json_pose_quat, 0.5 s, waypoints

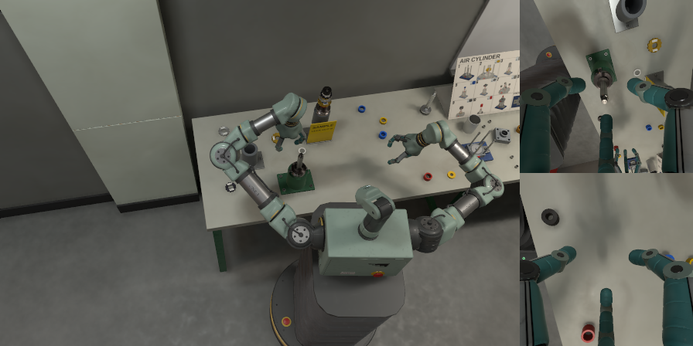R 478 -220 959, 11 44 -89, 86 -49 -13, 71, tips 0 -50 147, 35 20 147, -35 20 147. L 410 252 1159, 6 3 -100, 91 42 6, 60, tips 0 38 146, 33 -19 146, -33 -19 146. Base. Camera -536 380 2692, 47 -2 -88, 0 -100 2
{"right": {"position": [0.478, -0.220, 0.959], "rotation": [0.169, -0.848, -0.477, -0.159], "gripper": 0.071, "thumb": [0.000, -0.050, 0.147], "index": [0.035, 0.020, 0.147], "middle": [-0.035, 0.020, 0.147]}, "left": {"position": [0.410, 0.252, 1.159], "rotation": [0.018, 0.540, 0.841, 0.027], "gripper": 0.060, "thumb": [0.000, 0.038, 0.146], "index": [0.033, -0.019, 0.146], "middle": [-0.033, -0.019, 0.146]}, "base": [0.000, 0.000, 0.000]}

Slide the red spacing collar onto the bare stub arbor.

{"right": {"position": [0.452, -0.359, 0.910], "rotation": [0.031, -0.948, -0.316, -0.029], "gripper": 0.038, "thumb": [0.000, -0.032, 0.145], "index": [0.018, 0.010, 0.143], "middle": [-0.018, 0.010, 0.143]}, "left": {"position": [0.427, 0.395, 1.194], "rotation": [0.133, 0.320, 0.927, 0.143]}}
